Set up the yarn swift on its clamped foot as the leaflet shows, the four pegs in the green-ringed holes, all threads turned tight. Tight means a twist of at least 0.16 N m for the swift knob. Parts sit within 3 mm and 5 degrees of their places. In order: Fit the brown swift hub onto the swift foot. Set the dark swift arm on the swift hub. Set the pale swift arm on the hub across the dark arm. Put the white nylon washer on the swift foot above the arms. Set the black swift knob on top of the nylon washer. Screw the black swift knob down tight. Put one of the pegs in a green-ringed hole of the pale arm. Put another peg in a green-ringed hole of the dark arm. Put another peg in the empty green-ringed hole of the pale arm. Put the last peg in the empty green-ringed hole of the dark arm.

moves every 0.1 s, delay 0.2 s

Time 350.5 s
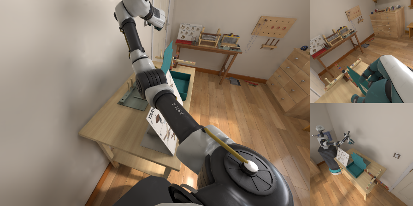C545 R498531435483557581598499521015t515526624i515568625m506544574r490540566l478539559e496559334 E460542

B540529488
B537527489
B533524490
B529522491
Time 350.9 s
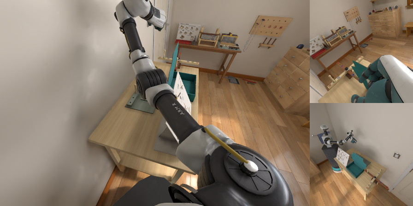C545 R498531435483557581598499521015t515526624i515568625m506544574r490540566l478539559e496559334 E460542

B524518493
B520514494
B514510496
B509507497
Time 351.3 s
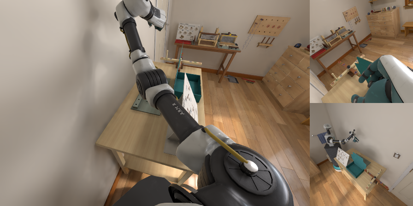C545 R498531435483557581598499521015t515526624i515568625m506544574r490540566l478539559e497559333 E460542

B505504498
hold
hold
hold
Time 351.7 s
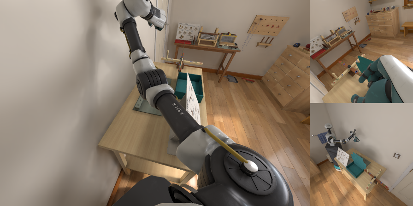C545 R498531435483557581598499521015t515526624i515568625m506544574r490540566l478539559e496559334 E460542

R494512494
R488527489
R484541485500499500500
R483546483
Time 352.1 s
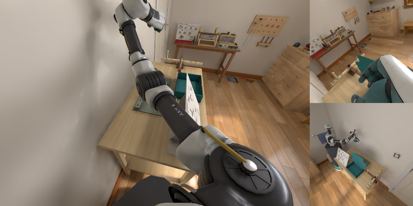C545 R496537433483557581598499521015t515526624i515568625m506544574r490540566l478539559e495565333 E460542

R483549481500498500500
R484550481
R485549481500498500500
R486549480500497500500
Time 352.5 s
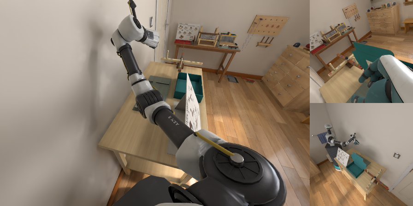C545 R489557427481557580597499523015t515526624i515568625m506544574r490540566l478539559e495584327 E460542

R486550480499496500500
R488551480499495500500
R491551481500495500500
R493552481500495500500
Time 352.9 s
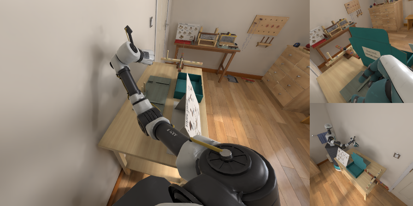C545 R483577419477557579596499528015t515526624i515568625m506544574r490540566l478539559e497601318 E460542

R496552482500494500500
R499553484500494500500
R502554486500493500500
R504553487500493501500
